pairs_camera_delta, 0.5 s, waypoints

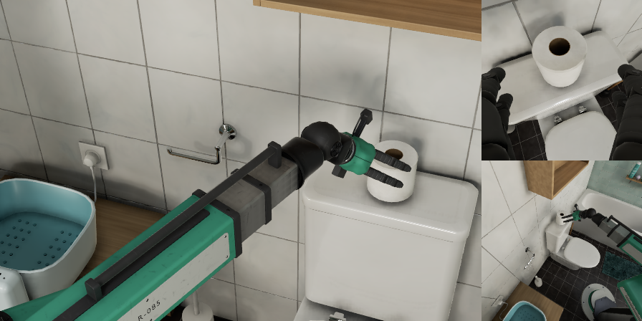R 275 1 1681, 52 15 84, 74 41 -53, 126, tips 18 -74 147, 18 74 147, -18 74 147, -18 -74 147. Camera 2053, -4 -76 -65

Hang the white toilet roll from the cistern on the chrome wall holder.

position x=+2 y=+27 z=+24 rotation rx=+0.7 ry=+0.4 rz=-0.5 index index_x=+0 index_y=+0 index_z=+0
